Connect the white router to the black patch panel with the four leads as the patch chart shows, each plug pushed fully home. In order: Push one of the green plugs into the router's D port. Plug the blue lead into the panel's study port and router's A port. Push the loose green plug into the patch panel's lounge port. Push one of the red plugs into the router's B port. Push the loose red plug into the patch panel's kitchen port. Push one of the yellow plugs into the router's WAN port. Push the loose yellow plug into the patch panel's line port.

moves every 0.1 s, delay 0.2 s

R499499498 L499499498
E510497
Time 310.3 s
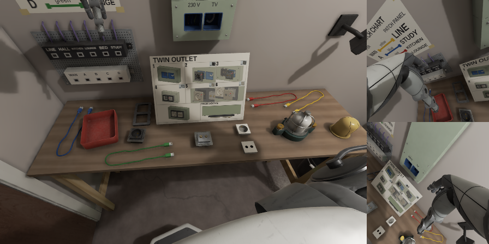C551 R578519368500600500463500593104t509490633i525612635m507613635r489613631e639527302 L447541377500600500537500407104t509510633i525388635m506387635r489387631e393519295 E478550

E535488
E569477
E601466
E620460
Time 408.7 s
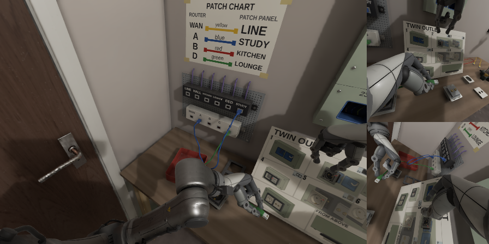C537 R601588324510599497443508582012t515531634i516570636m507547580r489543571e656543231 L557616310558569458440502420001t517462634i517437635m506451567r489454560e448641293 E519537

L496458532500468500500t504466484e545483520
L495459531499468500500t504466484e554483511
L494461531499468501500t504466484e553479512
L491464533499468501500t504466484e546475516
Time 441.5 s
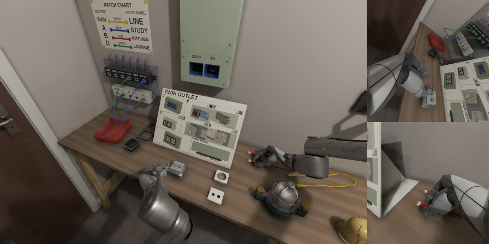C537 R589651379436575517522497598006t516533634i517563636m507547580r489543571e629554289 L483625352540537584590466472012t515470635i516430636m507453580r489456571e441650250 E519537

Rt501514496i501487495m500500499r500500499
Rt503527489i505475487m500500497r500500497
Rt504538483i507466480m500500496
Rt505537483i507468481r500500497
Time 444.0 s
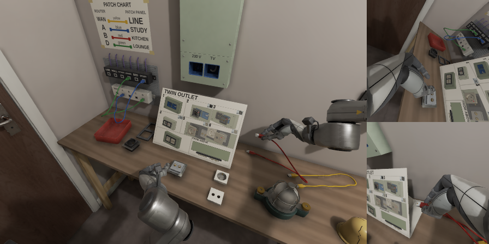C537 R586606377431568524533500594003t516535634i518559635m507549568r489547560e630519279 L482625351540537584590466472012t515470635i516430636m507453580r489456571e441650249 E519537

R494446495502505505500t504535484i505468482
R494446495502505505500t502528489i504475488
R493446495502506505500t501521493i503481492m500500499
R492447493502506505500t501517495i502484494
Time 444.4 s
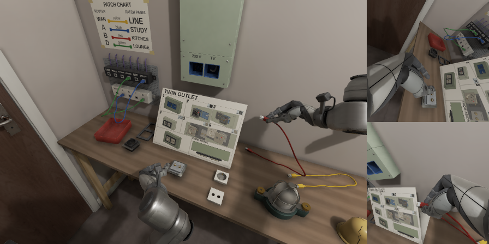C537 R584584376429563531540500592003t516535634i518559635m507549568r489547560e629504271 L482625351540537584590466472012t515470635i516430636m507453580r489456571e441650249 E519537

R490447491502506506500t501519494i503482493
R489448489503507506500t501517494i503484493
R487449487504507506500t501517494m500500501
R486450485504508506500t501517494
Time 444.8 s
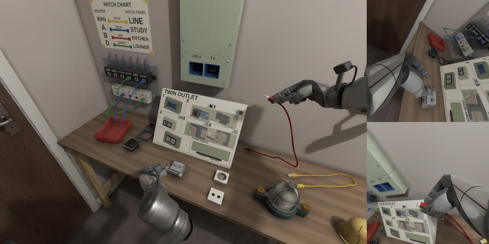C537 R581562373427556540549501587003t516535634i517559636m507549567r489547560e625490262 L483625351540537584590466472012t515470635i516430636m507453580r489456571e441650249 E519537

R485450485504508506500t501518495
R484451484504508506500t501517495
R483452483504508506500t501517495e504494477
R482455480504511506500t501518494e503494480
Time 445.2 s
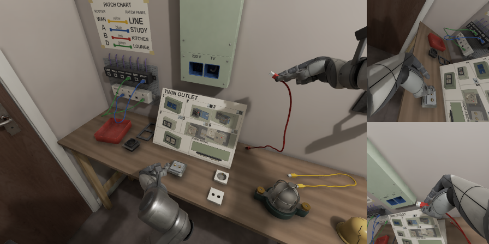C537 R576541368428547552559501581003t516535634i517559635m507549568r489547560e627484251 L483625352540537584590466472012t515470635i516430636m507453580r489456571e441650249 E519537

R479460476504514505500t501518494i503484494e499492484
R475466472504517503500t501519494i503482493e491487489
R472472468503520502500t502523492i504478491e480479495
R469478465501524501500t502526490i505475488e467470502
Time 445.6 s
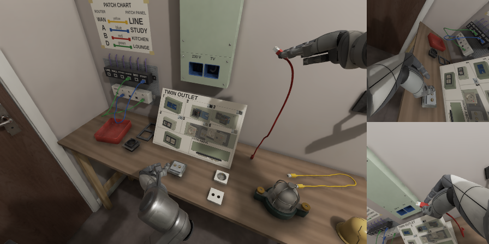C537 R569523360435538566572501570003t516535634i518560636m507549568r489547560e628482241 L483626352540537584590466472012t515470635i516430636m507453580r489456571e441650249 E519537

R468484463500526501500t503530488i506472486e453463508
R469490465500525500500t503533486i506469484e446464510
R474493471500522499500t504536483i507466481e448469510
R480495478500517499500t503536483e458479510
